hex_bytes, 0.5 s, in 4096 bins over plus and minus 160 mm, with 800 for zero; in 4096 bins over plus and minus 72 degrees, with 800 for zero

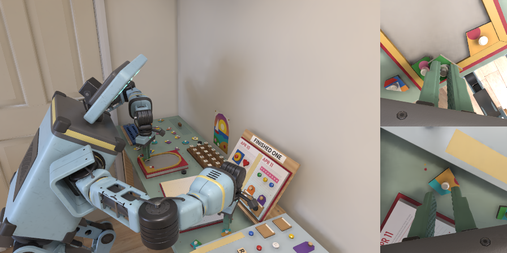R 141 716 722, 0 100 0, -43 0 -90, 21. L -210 701 1153, 0 100 -1, -35 -1 -94, 11. Base. Camera 769, 0 42 91, 100 -1 0

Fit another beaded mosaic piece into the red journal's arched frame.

800800800800800800CE98098018738078017FAEDA800800800
